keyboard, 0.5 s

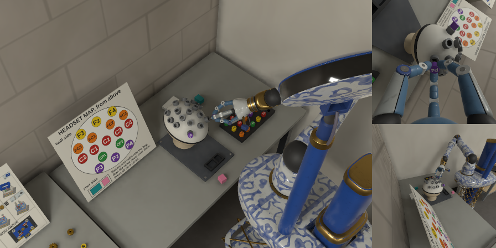R 115 1391 1122, -87 49 1, -46 -83 33, 14, tips 0 -14 146, 14 8 146, -13 7 146. Base. Camera 2331, -1 79 61, 100 1 0

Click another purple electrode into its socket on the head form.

> a10 f5 x14
